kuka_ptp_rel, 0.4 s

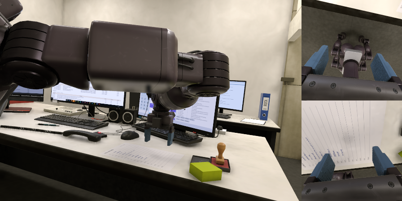R joints 98 81 -72 100 89 -78 41, 722 -333 75, -1 -1 -100, 2 -100 1, 84. L joints 120 62 -57 132 -74 100 -80, 526 83 275, 0 0 -100, 0 -100 0, 94. Torso joints 88. Camera -80 -614 294, 92 38 -8, 38 -92 8

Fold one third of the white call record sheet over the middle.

R: PTP_REL {A1 -0.47, A2 -0.72, A3 -0.09, A4 0.43, A5 -0.76, A6 0.69, A7 2.07}
L: PTP_REL {A1 -0.04, A2 -0.01, A3 -0.03, A4 -0.05, A5 -0.04, A6 -0.01, A7 -0.06}
